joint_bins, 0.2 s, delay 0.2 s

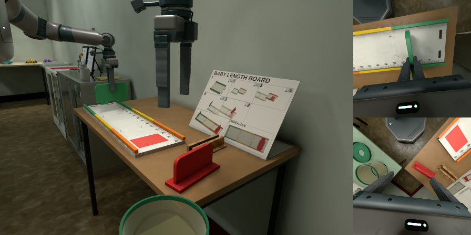R joints 89 59 -91 131 -92 89 -58, 457 -277 269, 0 0 -100, 76 65 0, 128. L joints 45 75 -56 101 78 -82 30, 502 542 142, 0 -1 -100, -12 99 -1, 12. Torso joints 826. Base. Camera 204 -730 383, 47 83 -31, 87 -49 1

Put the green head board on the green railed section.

128 128 128 128 128 128 128 255 123 133 128 116 134 135 110 1 128 128 128 128
